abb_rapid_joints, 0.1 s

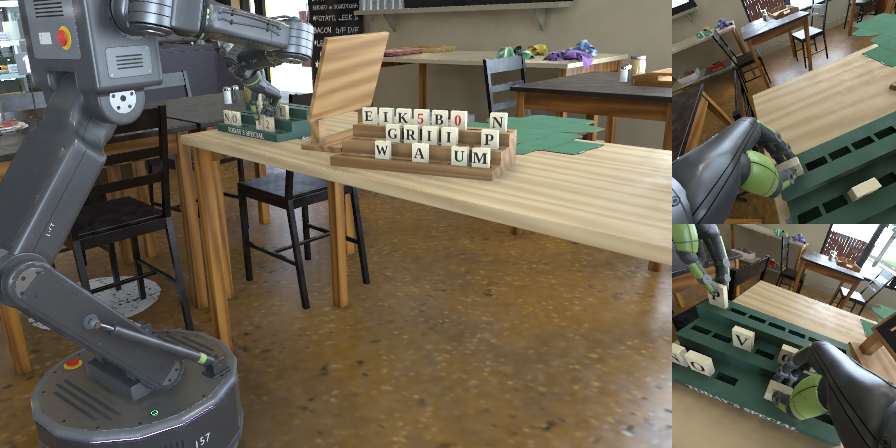R joints 74 22 -95 98 -148 65 -72, 537 24 842, 9 36 -93, 98 -19 2, 7, tips 15 35 124, 25 57 125, 7 57 125, -10 43 56, -22 42 51. L joints 77 32 -76 56 86 -51 17, 679 185 898, -9 -33 -94, -99 16 4, 7, tips 15 -34 124, 24 -55 125, 6 -56 125, -10 -42 56, -22 -42 51. Torso joints 391. Base. Camera -765 -1361 1127, 72 62 -32, 64 -77 -4
T_ROB_R: MoveAbsJ [74.2,21.9,-94.7,97.6,-148.5,65.3,-72.0], vmax, fine, tool0;
T_ROB_R: g_MoveTo 6.7;
T_ROB_R: Set_thumb [14.9,35.4,124.1];
T_ROB_R: Set_index [24.5,57.0,125.4];
T_ROB_R: Set_middle [6.6,57.3,125.2];
T_ROB_R: Set_ring [-9.8,43.1,56.0];
T_ROB_R: Set_little [-21.7,41.5,50.5];
T_ROB_L: MoveAbsJ [76.8,32.2,-75.8,56.0,86.0,-51.0,17.1], vmax, fine, tool0;
T_ROB_L: g_MoveTo 6.9;
T_ROB_L: Set_thumb [15.3,-33.8,124.0];
T_ROB_L: Set_index [23.7,-55.5,125.4];
T_ROB_L: Set_middle [5.7,-56.0,125.3];
T_ROB_L: Set_ring [-9.9,-42.3,55.9];
T_ROB_L: Set_little [-21.8,-41.6,50.8];
Set_torso [390.5];
Set_base [0.0,0.0,0.0];

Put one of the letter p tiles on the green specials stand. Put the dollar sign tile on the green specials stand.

T_ROB_R: MoveAbsJ [74.0,21.9,-94.7,97.5,-148.7,65.1,-72.0], vmax, fine, tool0;
T_ROB_R: g_MoveTo 0.0;
T_ROB_R: Set_thumb [15.9,49.4,119.1];
T_ROB_R: Set_index [22.5,50.0,122.4];
T_ROB_R: Set_middle [5.6,49.3,121.2];
T_ROB_R: Set_ring [-9.9,43.3,56.0];
T_ROB_R: Set_little [-21.0,40.7,51.2];
T_ROB_L: MoveAbsJ [76.7,32.3,-75.8,56.2,85.9,-50.8,17.2], vmax, fine, tool0;
T_ROB_L: g_MoveTo 0.0;
T_ROB_L: Set_thumb [16.3,-47.8,120.0];
T_ROB_L: Set_index [21.7,-46.1,121.7];
T_ROB_L: Set_middle [5.7,-49.0,122.3];
T_ROB_L: Set_ring [-9.9,-43.3,55.9];
T_ROB_L: Set_little [-21.5,-41.6,50.6];
